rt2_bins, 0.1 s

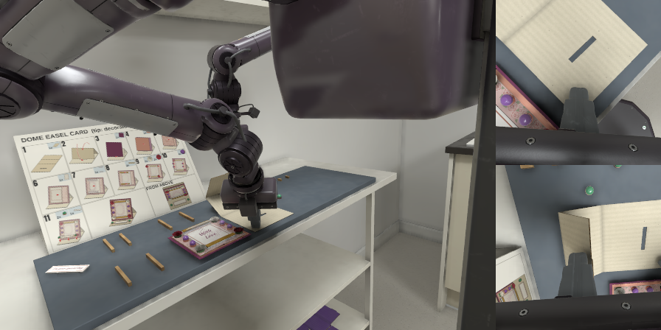R 507 -84 1020, 1 0 -100, -100 1 -1, 0. L 350 -18 932, 31 -37 -88, -76 -65 0, 0. Base. Camera -128 386 1221, 75 -62 -24, -65 -75 -8

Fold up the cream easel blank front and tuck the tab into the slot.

0 117 129 128 128 128 128 255 128 128 128 128 128 128 255 128 128 128
